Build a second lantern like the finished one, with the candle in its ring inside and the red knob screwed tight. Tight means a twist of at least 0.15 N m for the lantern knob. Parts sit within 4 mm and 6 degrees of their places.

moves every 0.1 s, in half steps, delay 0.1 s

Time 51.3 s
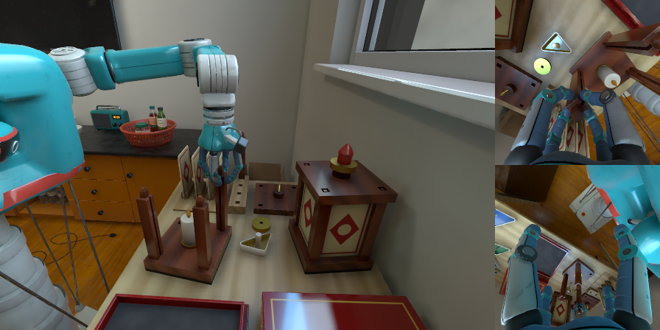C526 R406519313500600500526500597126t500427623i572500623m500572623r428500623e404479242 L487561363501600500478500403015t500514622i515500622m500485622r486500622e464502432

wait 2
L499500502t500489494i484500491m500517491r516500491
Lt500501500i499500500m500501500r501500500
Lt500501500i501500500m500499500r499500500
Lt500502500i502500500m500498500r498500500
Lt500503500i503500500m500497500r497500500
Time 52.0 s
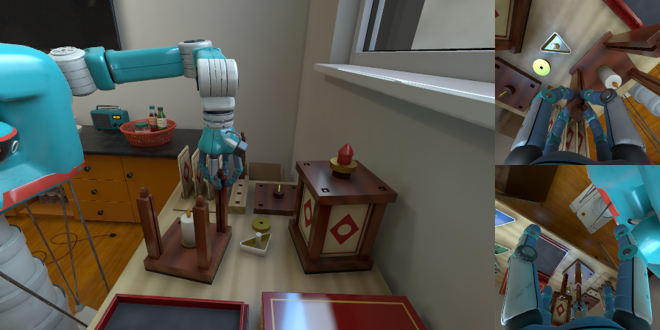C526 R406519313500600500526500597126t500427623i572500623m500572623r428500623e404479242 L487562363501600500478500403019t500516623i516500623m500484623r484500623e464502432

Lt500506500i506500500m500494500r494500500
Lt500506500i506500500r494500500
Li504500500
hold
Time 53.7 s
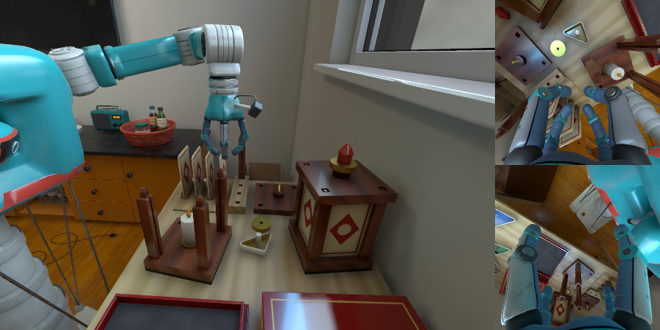C526 R406519313500600500526500597126t500427623i572500623m500572623r428500623e403479242 L488548375502600500509500400029t500521623i521500623m500479623r479500623e459494441

L506498550500464500500
L506498550500464500500
L505498549500466500500
L505498549500466500500
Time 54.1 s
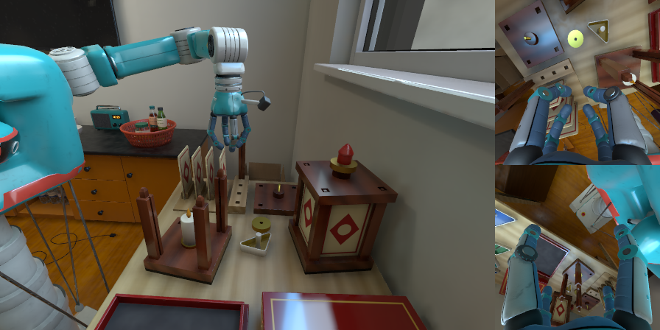C526 R406519313500600500526500597126t500427623i572500623m500572623r428500623e403479242 L490548386502600500535499407029t500521623i521500623m500479623r479500623e455494449

L506498550500464500500
L507498548500464500500
L507500548499464502500
L506500550499464502500
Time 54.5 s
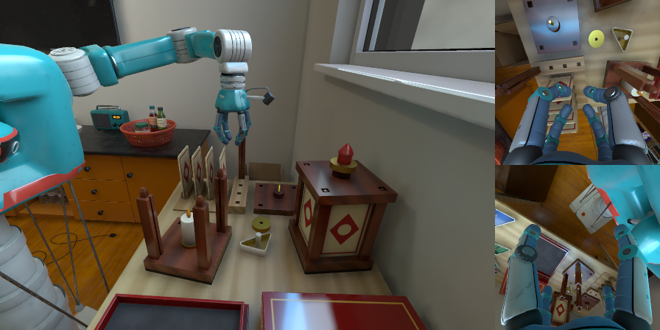C526 R406519313500600500526500597126t500427623i572500623m500572623r428500623e403479242 L492548397501600500559499419029t500521623i521500623m500479623r479500623e450493456

L505498549500464500500
L505498549501464498500
L506498550500464500500
L506498550500464500500
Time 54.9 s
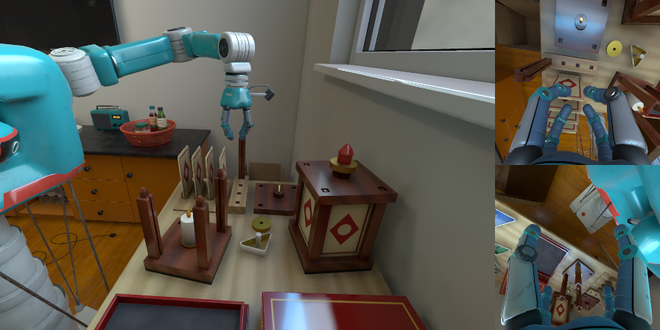C526 R406519313500600500526500597126t500427623i572500623m500572623r428500623e403479242 L494548408501600500579499439029t500521623i521500623m500479623r479500623e445493462

L507498548500466500500
L507498548500466500500
L505498549500464500500
L505498549500464500500
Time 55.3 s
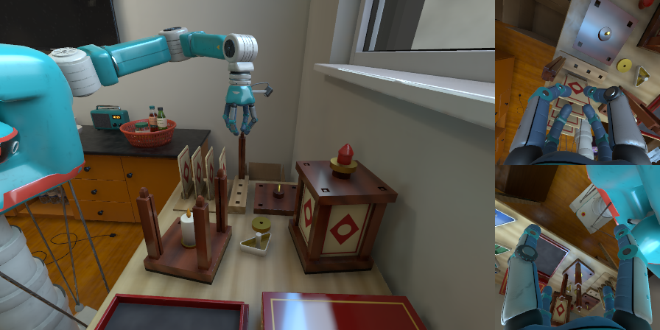C526 R406519313500600500526500597126t500427623i572500623m500572623r428500623e403479242 L495549419501600499593499463029t500521623i521500623m500479623r479500623e441493466

L506498547500466500500
L506498546500468500500
L505498536500474500500
L502500523500482500500
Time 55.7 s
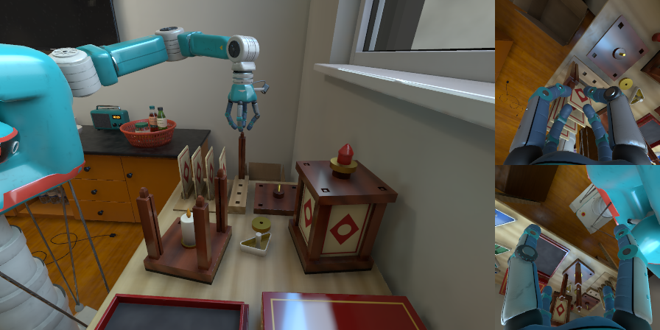C526 R406519313500600500526500597126t500427623i572500623m500572623r428500623e403479242 L497549429501600499599499487029t500521623i521500623m500479623r479500623e437493470

L500502513500490500500
L499504506
hold
hold
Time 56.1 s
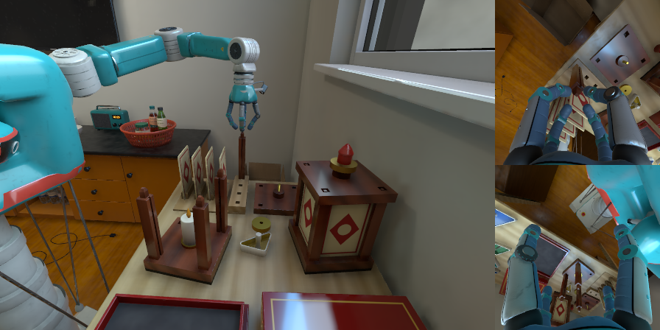C526 R406519313500600500526500597126t500427623i572500623m500572623r428500623e403479242 L497550432501600499600499494029t500521623i521500623m500479623r479500623e436493471

hold
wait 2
L498508499502498501500
L496520500
L494534499e500498500
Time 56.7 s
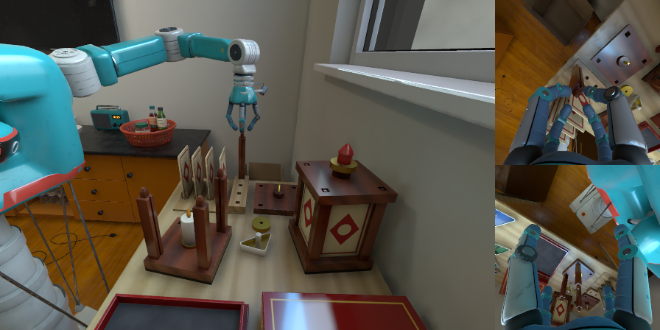C526 R406519313500600500526500597126t500427623i572500623m500572623r428500623e403479242 L497551431500600500600500494029t500521623i521500623m500479623r479500623e436493470

L495542502e503502499
L496536500
L497526501
L502514501
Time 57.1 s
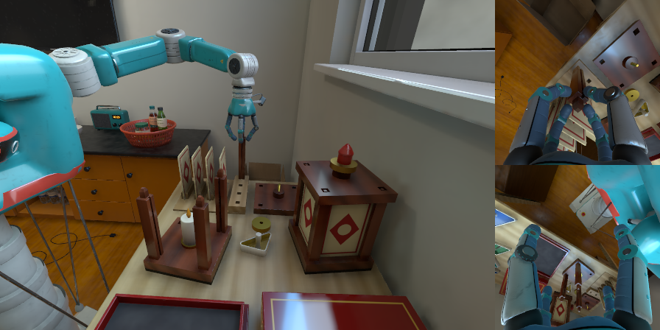C526 R406519313500600500526500597126t500427623i572500623m500572623r428500623e404479242 L496560431500600500600500494029t500521623i521500623m500479623r479500623e436494470

L504506502
hold
hold
Lt500495500i496500500m500504500r504500500
Li495500500m500505500r505500500
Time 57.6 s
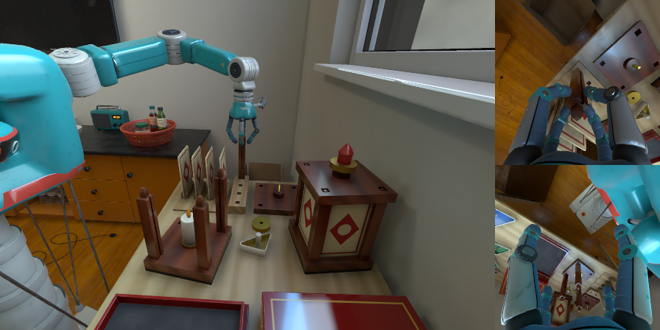C526 R406519313500600500526500597126t500427623i572500623m500572623r428500623e404479242 L497562432500600500600500494029t500521623i521500623m500479623r479500623e437495470

Lt500494500i495500500m500505500r505500500
Lt500494500i495500500m500506500r506500500
Lt500498500i495500500m500506500r506500500
Lt500495497i493500496m500508496r507500496
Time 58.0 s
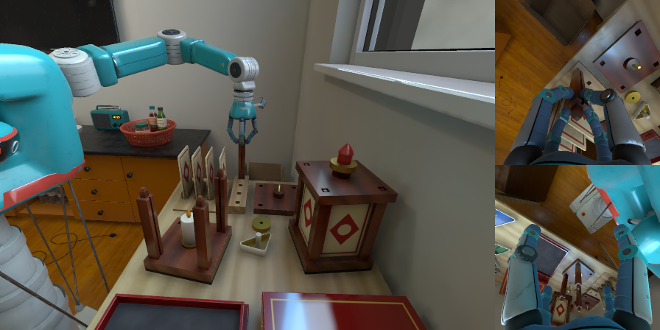C526 R406519313500600500526500597126t500427623i572500623m500572623r428500623e404479242 L497562432500600500600500494019t500516624i517500624m500483624r484500624e437495470

Lt500486491i481500488m500520488r519500488
Lt500478486i471500479m500529479r529500479
Lt500477485i469500478m500531477r531500477
Li470500479r530500478
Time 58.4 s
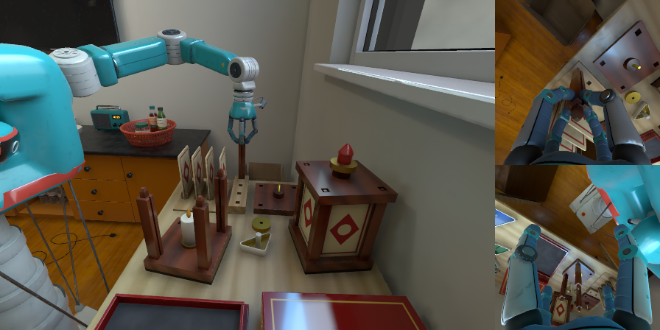C526 R406519313500600500526500597126t500427623i572500623m500572623r428500623e404479242 L497562432500600500600500494015t500514623i515500622m500485623r486500623e437495470

hold
hold
L500482500
L500466500
L500450500
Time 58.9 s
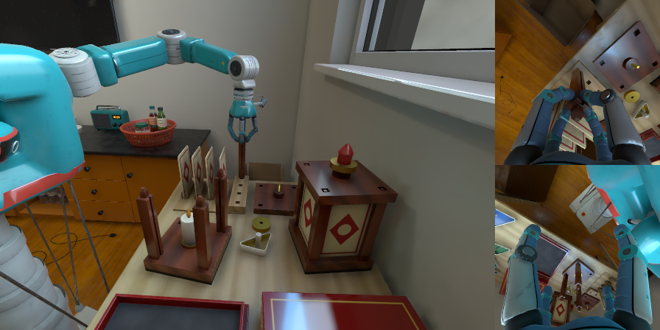C526 R406519313500600500526500597126t500427623i572500623m500572623r428500623e404479242 L497560432500600500600500494015t500514623i515500622m500485623r486500622e437494470

L498436499
L496418498
L493400492
L487396478
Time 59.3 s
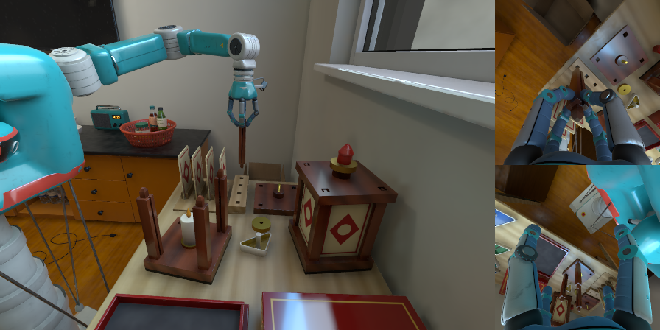C526 R406519313500600500526500597126t500427623i572500623m500572623r428500623e404479242 L497544431500600500600500495015t500514623i515500622m500485623r486500622e436491470

L478400464500502500500
L467416446500506500500
L458434432500506500500
L451456420499506502500
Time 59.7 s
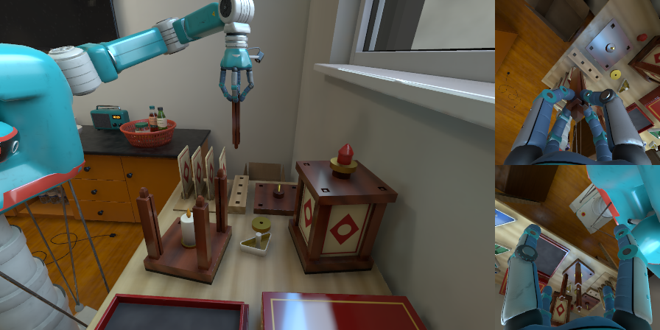C526 R406519313500600500526500597126t500427623i572500623m500572623r428500623e404479242 L491525421501600500600499492015t500514623i515500622m500485623r486500622e436487468

L445476413500506500500e519482476
L444494410500506500500
L442506409500506500500
L444516410499508502500
